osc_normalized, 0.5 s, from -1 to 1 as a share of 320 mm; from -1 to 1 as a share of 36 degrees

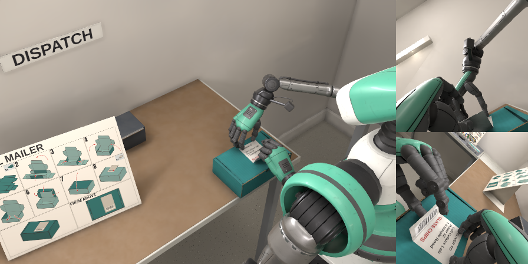R 472 -57 86, -1 0 -100, -1 100 0, 43, tips 15 16 125, 21 73 126, 4 74 125, -12 75 122, -28 77 109. L 385 -56 119, 87 -20 -44, -45 1 -89, 22, tips 15 -21 125, 15 -72 125, 6 -43 74, -10 -40 66, -21 -40 59. Base. Camera -209 762 1137, 54 -48 -69, -65 -76 1

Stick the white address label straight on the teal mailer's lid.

[0.000, 0.000, 0.000, 0.000, 0.000, 0.000, 0.16, 0.003, 0.011, -0.003, 0.000, 0.000, 0.000, 0.000, 0.000, 0.000, 0.000, 0.000, 0.000, 0.000, 0.000, 0.000, -0.013, 0.002, -0.003, 0.000, 0.000, 0.000, 0.56, 0.000, 0.000, 0.000, 0.000, 0.000, 0.000, 0.000, 0.000, 0.000, 0.000, 0.000, 0.000, 0.000, 0.000, 0.000, 0.000, 0.000, 0.000]
